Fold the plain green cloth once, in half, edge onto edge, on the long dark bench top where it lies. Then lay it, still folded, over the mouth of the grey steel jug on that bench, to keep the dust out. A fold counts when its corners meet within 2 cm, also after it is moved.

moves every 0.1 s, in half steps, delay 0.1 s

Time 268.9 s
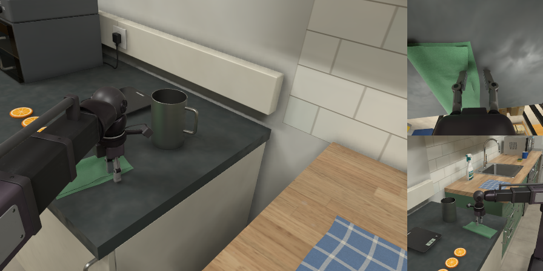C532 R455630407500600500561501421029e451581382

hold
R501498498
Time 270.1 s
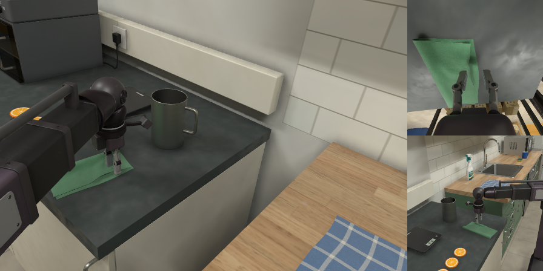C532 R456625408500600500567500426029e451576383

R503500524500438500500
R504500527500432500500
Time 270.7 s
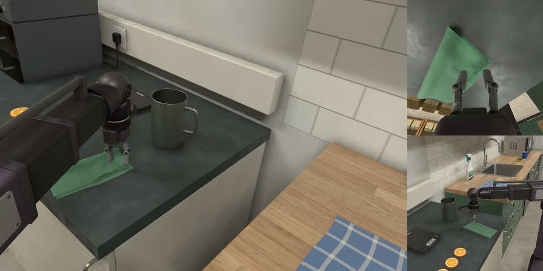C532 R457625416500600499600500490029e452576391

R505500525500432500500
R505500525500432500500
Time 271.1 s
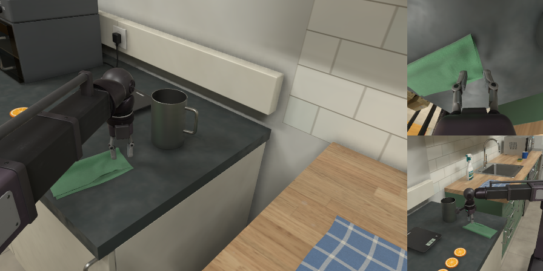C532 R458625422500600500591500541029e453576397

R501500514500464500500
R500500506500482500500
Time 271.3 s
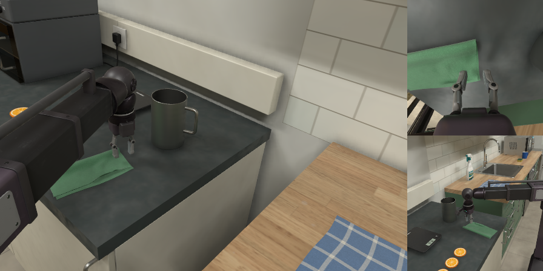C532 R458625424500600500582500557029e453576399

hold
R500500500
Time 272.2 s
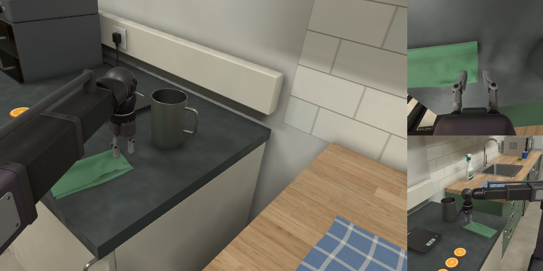C532 R458625424500600500580500561029e453576400

R500508500
R500508500
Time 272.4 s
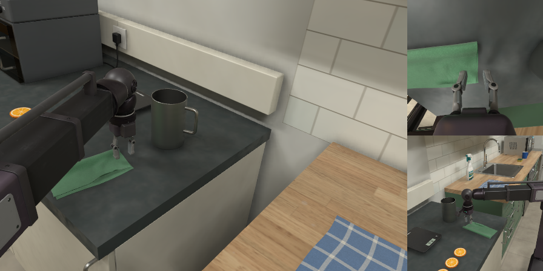C532 R458626424500600500580500561029e454577400

R499508502
R499508502
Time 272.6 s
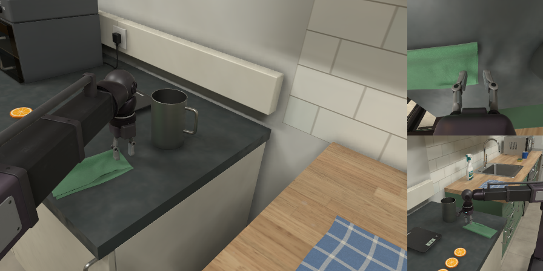C532 R458627424500600500580500561029e454578400

R500510500
R500510500
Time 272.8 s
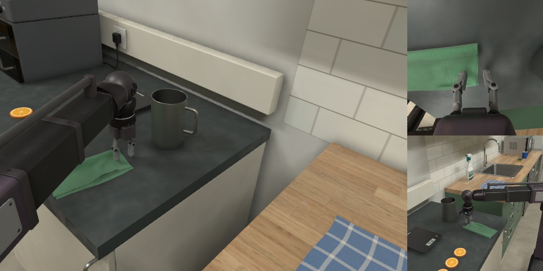C532 R458628424500600500580500561029e453579400

R500508500
R500506500
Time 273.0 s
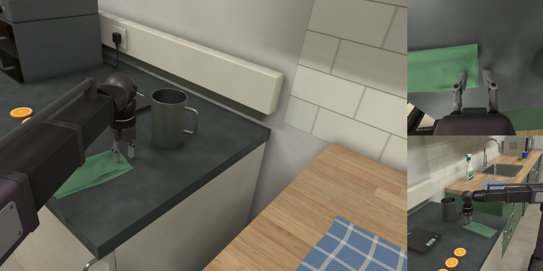C532 R458629424500600500580500561029e454580400

R500504500
R500504500
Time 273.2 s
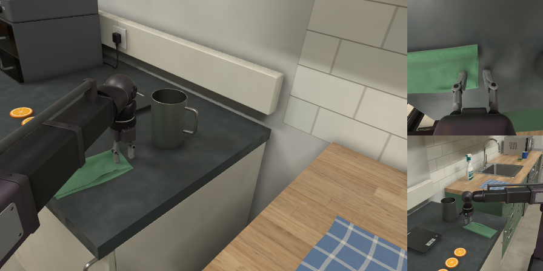C532 R458630424500600500580500561029e454581400

hold
R500500500
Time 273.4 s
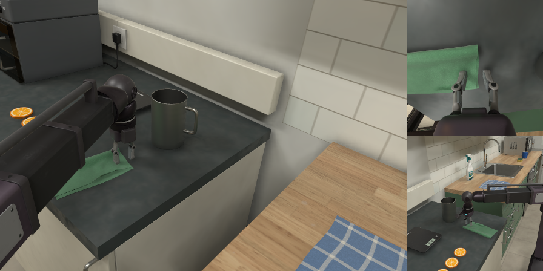C532 R458630424500600500580500561029e454581400

hold
hold
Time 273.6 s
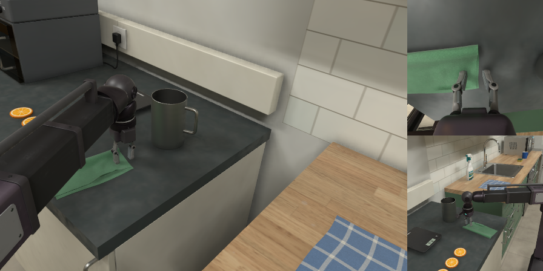C532 R458630424500600500580500561029e454581400

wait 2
R500500500500500500494
R498500499500500500488
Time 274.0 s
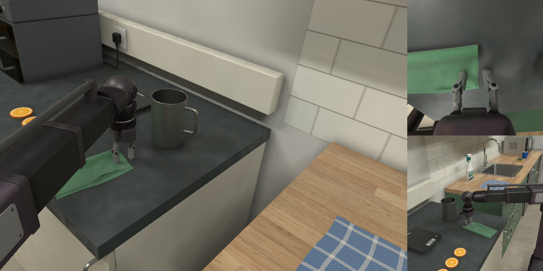C532 R458630424500600500580500561029e454581400

R497500497
R498500499501500498486
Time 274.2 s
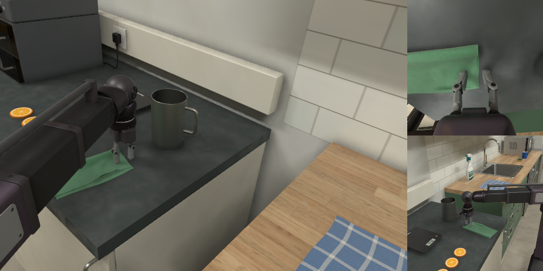C532 R458630424500600500580501561025e454581400

R499500502
R499500502501500498493
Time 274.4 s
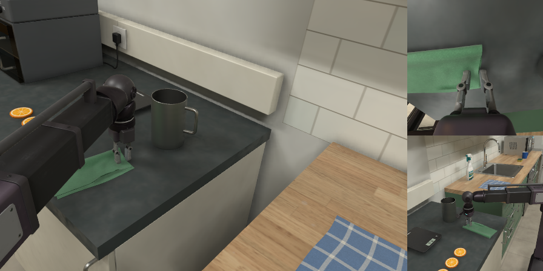C532 R458630424500600500580500561013e453581400

R497502500500500500494
hold
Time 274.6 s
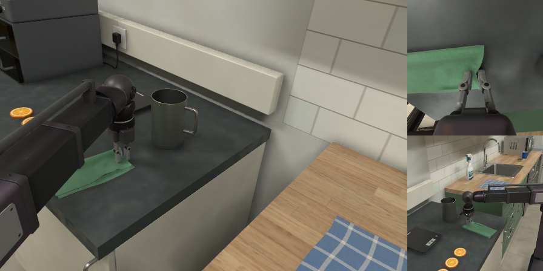C532 R457630424500600500580500561007e453581399

R497500497
hold
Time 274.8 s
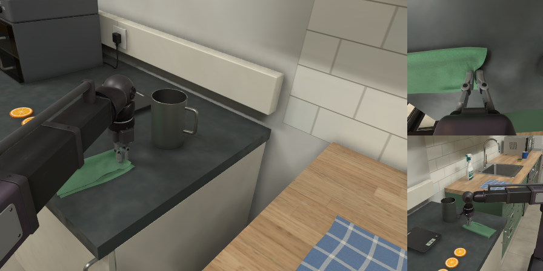C532 R457630424500600500580500561004e453581399

hold
R497500500
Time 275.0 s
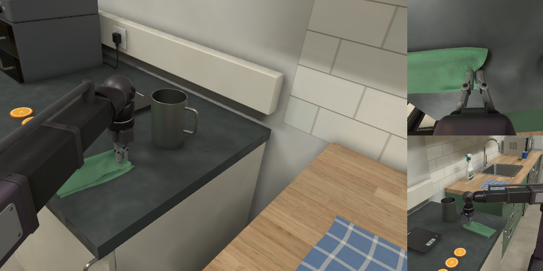C532 R457630423500600500580500561004e453581399

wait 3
R497494500e498494499
R497482500e498482499
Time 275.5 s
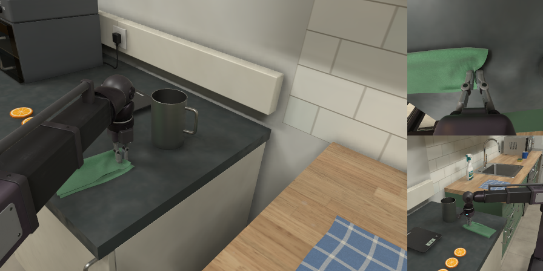C532 R457630423500600500580500561004e452581399

R500468500e498468499
R500456500e500460500
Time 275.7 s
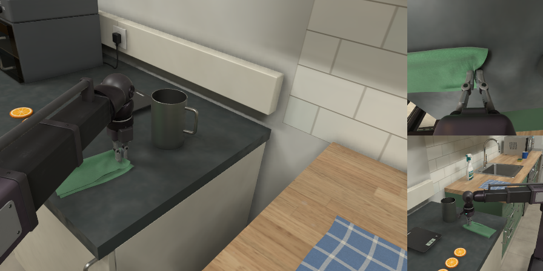C532 R457628423500600500580500561003e452579399

R500448500e498456499
R500442500e498456499
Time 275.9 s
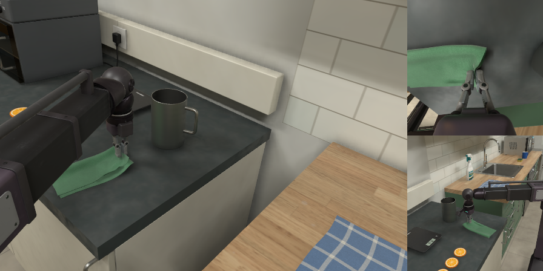C532 R457624423500600500580500561003e452575399

R500442500e498456499
R500444500e498458499
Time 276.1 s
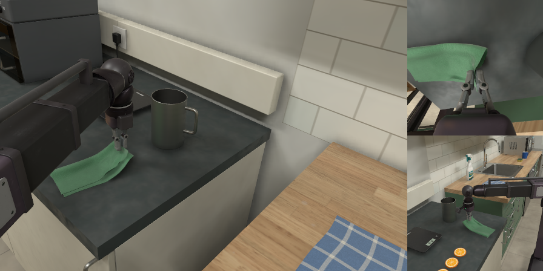C532 R457618423500600500580500561003e452570399

R500442500e498458499
R500444500e498458499
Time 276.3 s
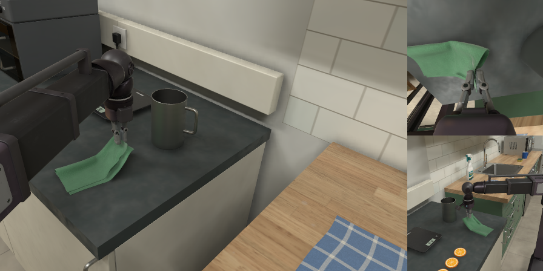C532 R457613423500600500580500561003e452565399

R500444500e498458499
R500444500e497458500
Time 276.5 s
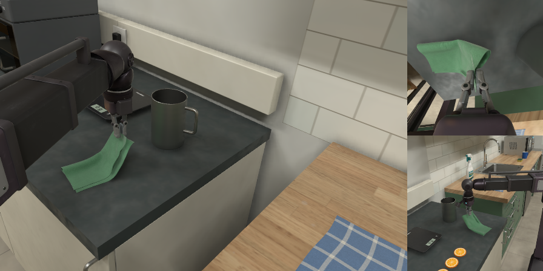C532 R457608423500600500580500561003e452560399

R500444500e497458500
R500444500e497458500
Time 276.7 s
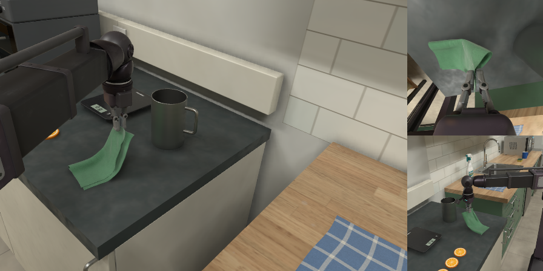C532 R457603423500600500580500561003e452555399

R500444500e497458500
R500452500e499458502
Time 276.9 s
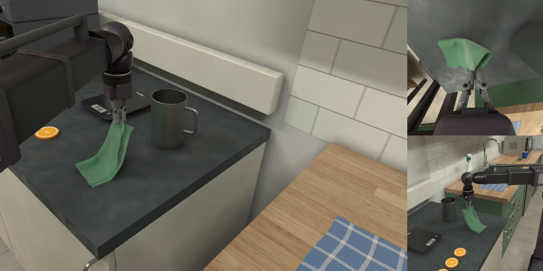C532 R457598423500600500580500561003e452550399

R500464500e499464502
R500482500e499482502
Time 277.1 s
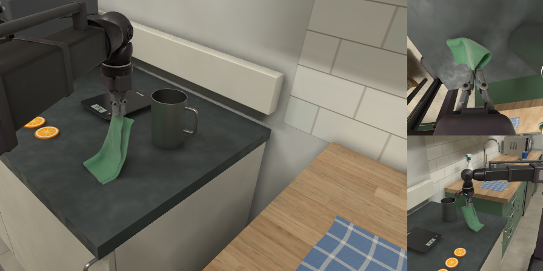C532 R457593423500600500580500561003e452545399

hold
hold
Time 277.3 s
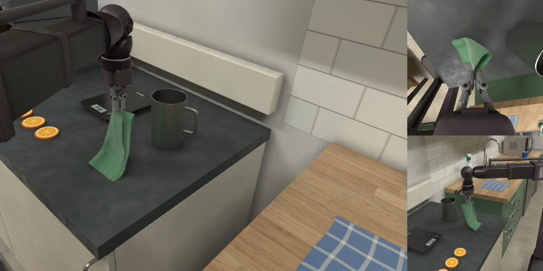C532 R457591423500600500580500561003e452542399

hold
hold
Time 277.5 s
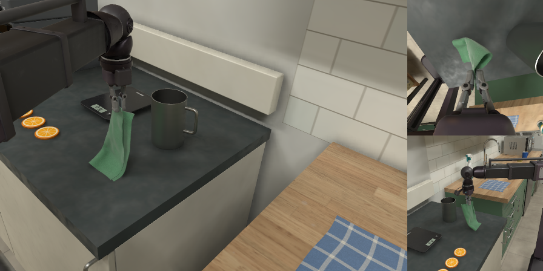C532 R457591423500600500580500561003e452542399

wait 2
R499500502503500497500
R499498502509498486500
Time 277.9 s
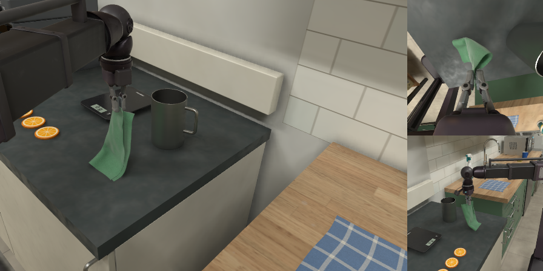C532 R457591423500600500580500561003e452542399

R499496502518498476500
R500490503523498473500
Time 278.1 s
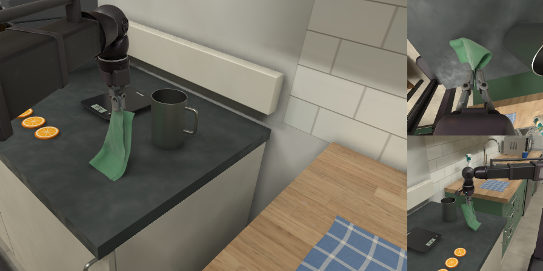C532 R457591424507600505579492561003e450542398

R503486505523496470500
R505484507523496470500
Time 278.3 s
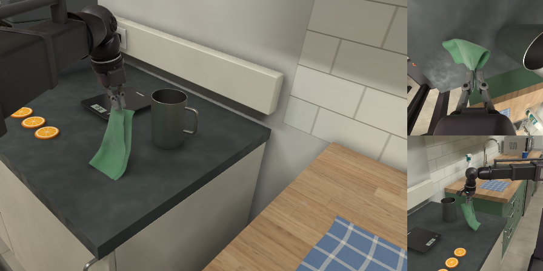C532 R457590424517598514577478560003e446542393

R505480510523498473500
R508474512523496473500
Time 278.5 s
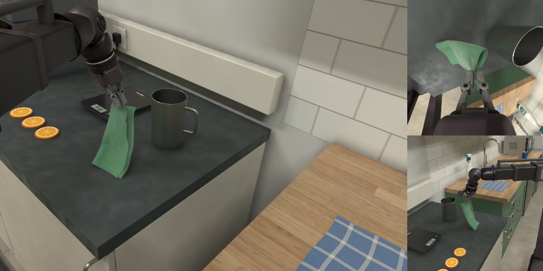C532 R457588424526594520574467559003e442542390

R511470515525496471500
R513466516525498471500
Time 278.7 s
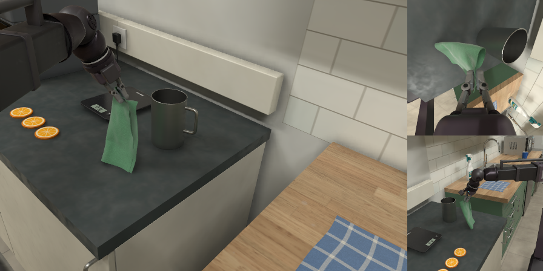C532 R459585426537588531567452556003e439542387

R513464519525498471500
R516460521523496473500
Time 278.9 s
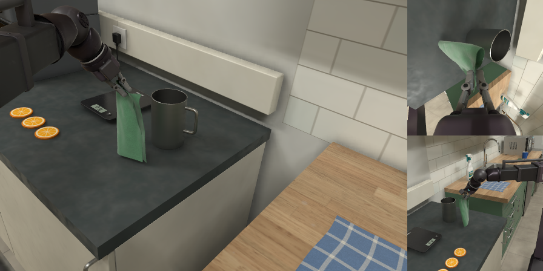C532 R460581428546580539561440551003e436542385

R520456522523496473500
R526454528523496473500
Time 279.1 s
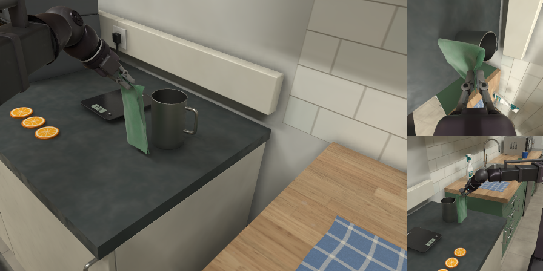C532 R462577431553571547553429546003e434542383

R534454537523496473500
R548458549521498476500
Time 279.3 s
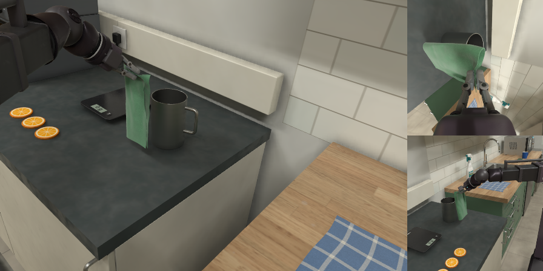C532 R465572434559561553545420541003e434542383

R557466556516500482500
R555482552
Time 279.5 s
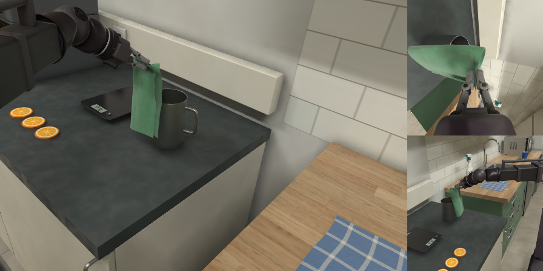C532 R471568440564551558538414535003e436542386

R548498543500500500500
R543510539496500505500
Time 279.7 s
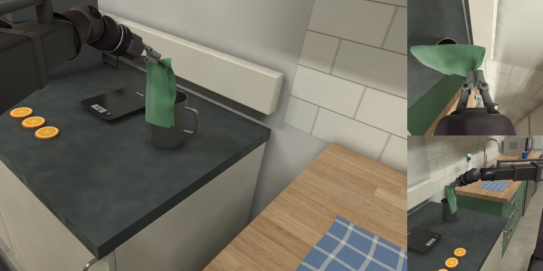C532 R477566445565549558536413533003e441542391

R543518539492500509500
R544528540487500515500
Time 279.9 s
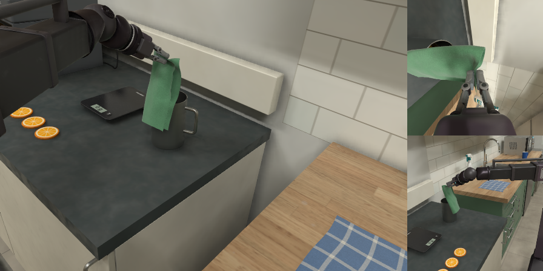C532 R482568450563552557538415535003e446542396

R543536539483500520500
R538540535481500523500
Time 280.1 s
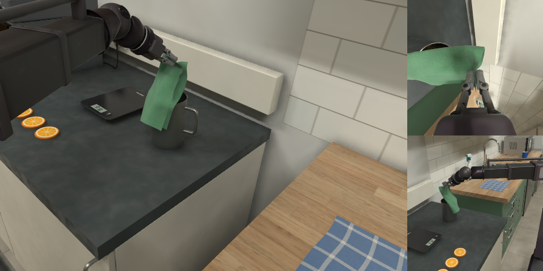C532 R487571454560559554544419540003e451542402

R531542529478500523500
R523540522478500523500
